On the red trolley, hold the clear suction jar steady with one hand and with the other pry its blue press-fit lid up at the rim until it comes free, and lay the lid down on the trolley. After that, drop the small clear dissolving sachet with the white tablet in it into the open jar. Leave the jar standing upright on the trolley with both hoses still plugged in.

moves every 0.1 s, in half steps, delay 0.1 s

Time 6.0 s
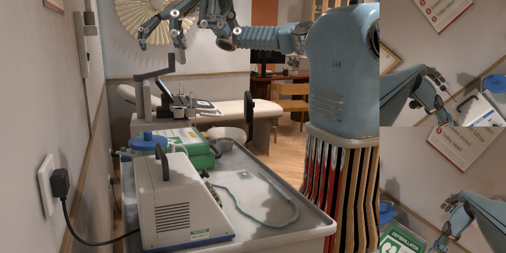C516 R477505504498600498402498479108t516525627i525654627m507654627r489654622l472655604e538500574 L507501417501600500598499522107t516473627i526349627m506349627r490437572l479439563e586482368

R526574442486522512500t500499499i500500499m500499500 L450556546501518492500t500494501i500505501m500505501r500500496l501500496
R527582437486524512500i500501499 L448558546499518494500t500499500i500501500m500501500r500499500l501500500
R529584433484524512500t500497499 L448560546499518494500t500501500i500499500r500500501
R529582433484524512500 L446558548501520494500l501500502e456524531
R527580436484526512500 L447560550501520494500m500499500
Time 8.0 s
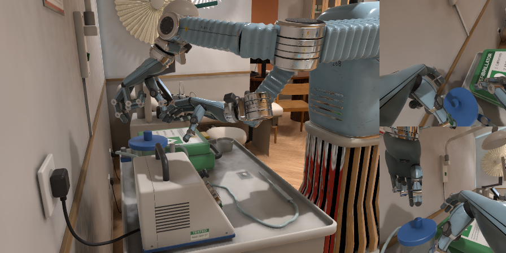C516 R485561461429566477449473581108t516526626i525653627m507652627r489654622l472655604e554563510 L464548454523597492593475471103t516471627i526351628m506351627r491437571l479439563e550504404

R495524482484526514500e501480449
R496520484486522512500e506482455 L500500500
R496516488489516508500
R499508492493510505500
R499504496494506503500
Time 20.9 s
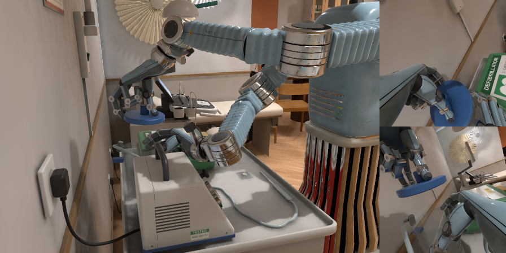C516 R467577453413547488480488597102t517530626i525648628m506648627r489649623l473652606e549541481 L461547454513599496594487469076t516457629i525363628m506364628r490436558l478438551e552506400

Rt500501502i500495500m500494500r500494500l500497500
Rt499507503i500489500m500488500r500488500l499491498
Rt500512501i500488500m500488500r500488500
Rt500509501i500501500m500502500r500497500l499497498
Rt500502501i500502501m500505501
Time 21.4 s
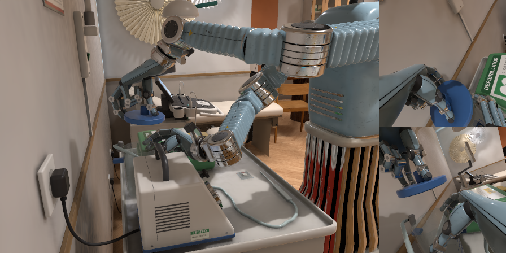C516 R467577453413547488480488597088t516534628i525642627m506637627r489637623l473640607e549541481 L461547454513599496594487469076t516457629i525363628m506364628r490436558l478438551e552506400

Rt500502500i500498501m500504500
Rt500502500i500494502m500499500
Rt500503500i500495501
Ri500494501m500498500r500499500l500498500
Rt500505499
hold
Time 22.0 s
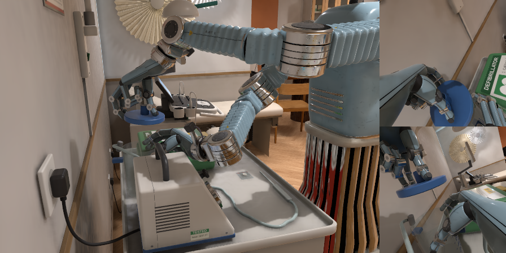C516 R467577453413547488480488597090t516535629i525643628m506641627r489640623l472642607e549541481 L461547454513599496594487469076t516457629i525363628m506364628r490436558l478438551e552506400

R506498501m500499500r500499500
R511498505500498502500 Lt499487500
R513500506500496502500r500499500l500499500
R515500504500496500500t500505501i500494501m500498500r500497500l500498500
R514498502500496500500i500495500m500497500l500497500e487508524
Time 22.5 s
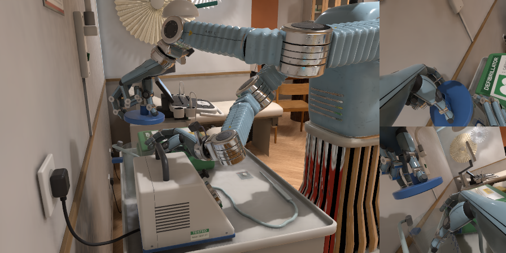C516 R469577454413547486478488597084t516539628i525640628m506640627r489638623l472640607e548543486 L461547454513599496594487469077t515457628i525363628m506364628r490436558l478438551e552506400

R513500504500496500500t500505500m500497500r500497500e487504524
R513500504500496500500t500504500i500497500m500497500r500497500l500498500e491506521 Lt501489501i499512500m500514499
R513500504500496500500t500504500i500497500m500497500r500499500l500500499
R508500503t500505500i500496500m500496500r500501500 Lm500513499
Rt500499499i500500499m500499500l500501500 Lt500487501m501514499
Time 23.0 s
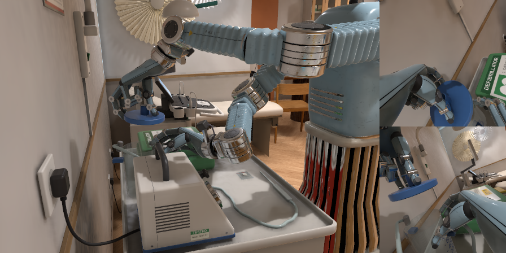C516 R473577455413547482474488596073t516545628i525634628m506635627r489634623l472637606e545546492 L461547454513599496594487469076t515457629i525364628m506364628r490436558l478438551e552506400

Li499513501
Rt500496499i500503499m500502500r500501500l500501500 Lt500487500
Rt500488499i500511500m500511500r500510500l500510500 Lm500514499
Li499513500
hold
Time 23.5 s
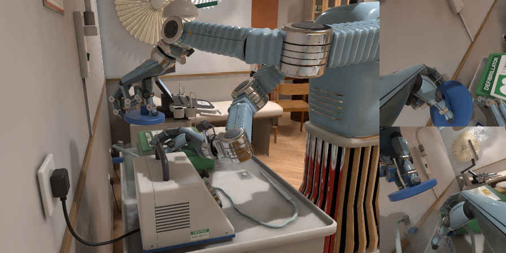C516 R473577455413547482474488596084t516540627i525641628m506640628r489641623l472645606e545546492 L461547454513599496594487469076t515457629i526364628m507364628r490436558l478438551e552506400

hold
hold
Lt501488501i499512501m500513499
R514490502
R535478503500498500500t500502500i500498500m500498500r500498500l500498500e521540523
R548466513504494499500t500511501i500488500m500488500r500488500l500488500e550576537 Lt501487501m500514499
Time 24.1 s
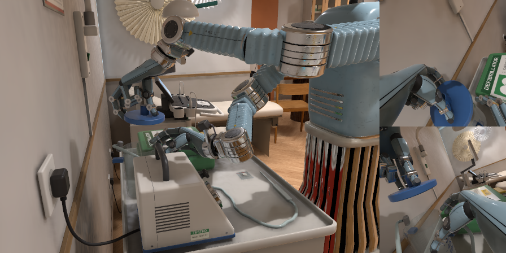C516 R474576455413547482474488596095t516533627i525645628m506645627r489645623l472648606e545546493 L461547454513599496594487469076t516457629i526364628m507364628r490436558l478438551e552506400

R554456527508490499500l500488500e557584546
R541460533512482498500t500512501i500489500m500488500r500488500l500489499e546568556
R519472532518476499500t500501500i500500499m500499500e533552564
R508480531520472499500t500503500i500498500m500499500r500495500l500495500e516534570
R508482529522470497500t500505500i500495500m500496500l500497500 L502500500
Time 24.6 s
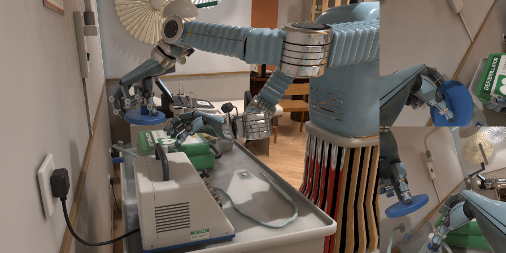C516 R485567460419552474460481590069t516546628i525632627m506631627r489631623l473633606e556564507 L461547454513599496594487469075t516456629i526364628m507364628r490436558l478438551e552506400

R508480529522470497500t500505500i500495500 L515496494500504500500
R508482527520470495500t500501500i500499500m500499500e510516573 L536492487500510500500
R508482525520470495500t500504500i500498500m500499500e528522567 L557486478500516500500
R508480527520470495500t500501500i500499500e527516565 L576482469500522498500
R508480527520470495500 L590482465500526498500
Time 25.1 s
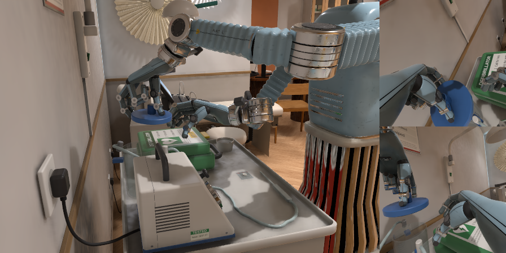C516 R487562467431562463435468569063t516549628i525629627m506629627r489628623l473630606e559569528 L468546451512599495592487463075t516456629i526364628m507364628r490436558l478438551e556507393

R506482527520470495500 L598482464500530498500
R504482528520470495500 L602490463497532496500
R506482525520470495500 L602500467497532496500
R504484526520470495500 L603512473499534496500
R500486528520470495500e487456581 L604522477499534496500
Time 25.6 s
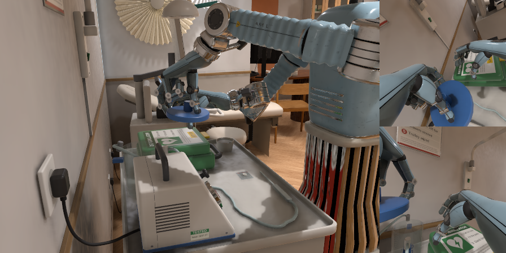C516 R489558474446573458417461540060t516551628i525627627m506628627r489628623l473630606e559566548 L495543441510599490579486440075t516456629i526364628m507364628r490436558l478438551e574507374

R498486529520470495500e486446583 L600534482499534494500
R496486527519470493500e489440578 L597544486499534494500i498513501
R494488527519470493500e493432576 L590556491499534496500
R492488529520470495500 L584568494499534496500
R488490530520470495500 L570580498499530496500
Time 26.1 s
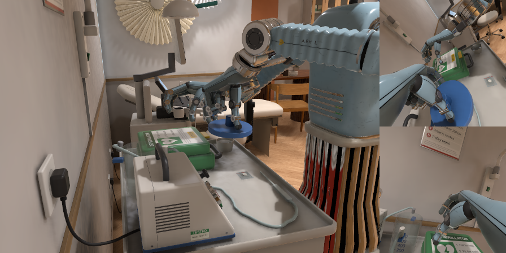C516 R489555481463583459408462506060t516551628i525627627m506628627r489628623l473630606e556551570 L521553437508599486555484418075t516456629i525364628m507364628r490436558l478438551e593511363

R488490528519470493500 L559590502500526498500e530534496
R488492528519470493500 L548596507500524498500e520536499
R488492528520470495500 L542598508500522498500
R488492530520470495500 L533592507498520498500
R488490528519470493500 L527580506498516498500
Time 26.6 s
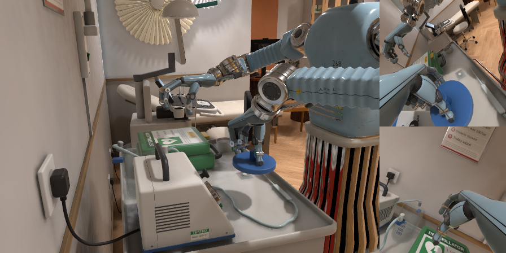C516 R487553489478592468409469472060t516551628i525627627m506628627r489628623l473630606e556527587 L537578438505599484533483407075t516456629i525364628m507364628r490436558l478438551e601521362

R488490528519470493500 L521562505500512498500
R488492528519470493500 L512546502500506500500
R488492528519470493500 L506536501
R488490528520470495500 L502532500
R488492528520472495500 L502530500
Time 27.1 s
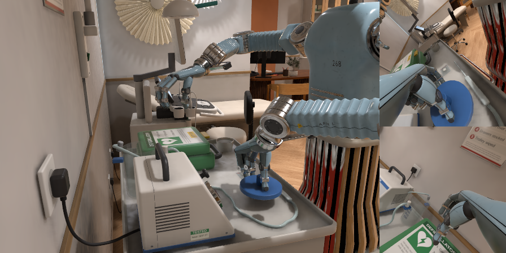C516 R485551497492598482421483442060t516551628i525627627m506628627r489628623l473630606e557503592 L541595439504598483524482405075t516456629i525364628m507364628r490436558l478438551e602529364

R490492528519472493500 L502528500500502500500t500489500i499512501m500512499l500499500
R491492521517474493500 L500520500t500495500i500505500m500506500l501500500
R492494517514480496500 Lt500500501i500499500m500499500l500501500
R497496510510484497500 Lt500500501i500497500m500497500l500501500
R501496506506490499500 Lt500502499i500496500m500496500
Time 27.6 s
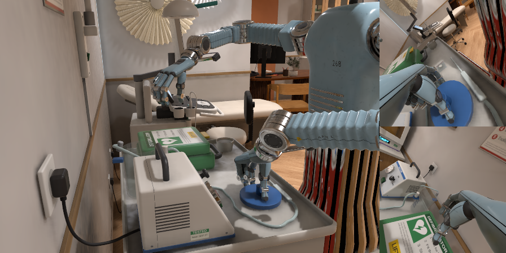C516 R482550505499600497437497423060t516551628i525627627m506628627r489628623l473630606e555494590 L541601439505598483523483404077t516457629i526363628m507364628r490436558l478438551e602533365

R501498504502496500500 Lt500511498i500489500m500487500r500502504l501501503
Lt500513497r500501509l501500504
Lt501508498m500491499r500500506l502502506
Lt500505499m500495499r500500504l502501506
Lr500500503l501499504
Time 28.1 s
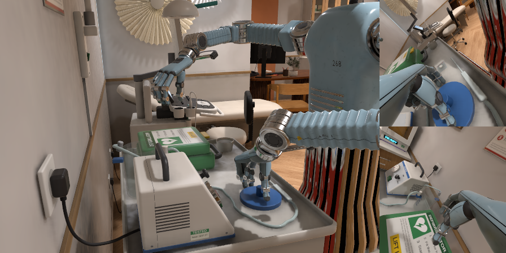C516 R482549506500600499441499420060t516551628i525627627m506628627r489628623l473630606e555494590 L541600439504599483523483404100t516468627i526351628m507351628r490437565l478439555e602532365

Lt500502499l501499504
Lr500500503
Lr500500503
Lr500500503l501500502
L502484500t500501500i500499499m501500500
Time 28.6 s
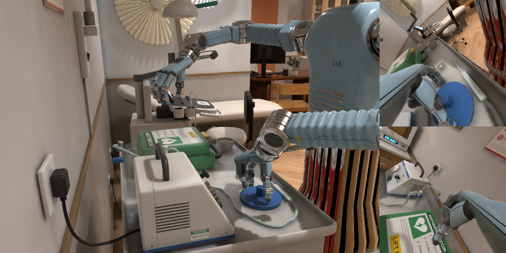C516 R482549506500600499441499420060t516551628i525627627m506628627r489628623l473630606e555494590 L541600439504599483523483404103t516470626i526351628m507349627r490437569l479439561e602532365

L502460500t500500501i500501499m500502500r500500502
L498446512500494502500t500495503i500511500m500512500
L494444527502484502500t500488501i500512500m500512500
L488460542505474503500t500487500i500513500m500512500
L485486553507468505500i500512500m500512500
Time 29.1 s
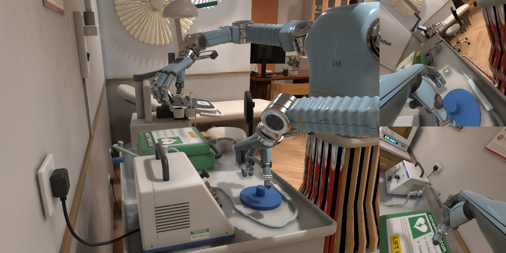C516 R482549506500600499441500420060t516551628i525627627m506628627r489628623l473630606e555494590 L541590441504599484529483406090t516466628i526360627m507359627r490437571l479439563e601528364

L486500561509466505500i500512500m500512500
L487502563509464505500i500512500m500512500
L487502563509464505500t500496498i500512500m500512500
L487502563509464507500t500491500i500505500m500505500
L486502561507464507500t500488500i500504500m500505500
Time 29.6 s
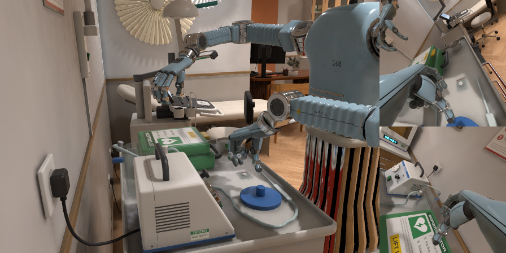C516 R482549506500600499441500420060t516551628i525627627m506628627r489628623l473630606e555494590 L536589458504600492559491419063t516457628i526378627m507376627r490437571l479439563e599539369

L488502556507464507500t500488500i500502500m500504500
L493502548507462505500i500501500m500501500
L497502537505462505500i500505500m500505500r500500498l501500498
L503502524503462504500t500495499i500501500m500501500r500500501l501500500
L508502511502462502500t500495500i500503500m500504500r500500499l501500499
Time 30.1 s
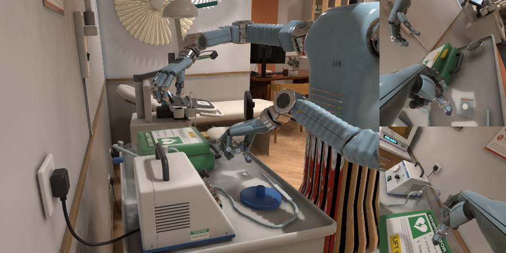C516 R482549506500600499441500420060t516551628i525627627m506628627r489628623l473630606e555494590 L533589472501600500583499444044t516443628i526383627m507382627r491437571l479439563e600560386

L511502505502464502500t500497499i500498500m500499500r500500501l501500500
L512504502500464502500t500499500l500500501
L512502500500462502500l500500501
L512502500500462502500
L514504502500462500500
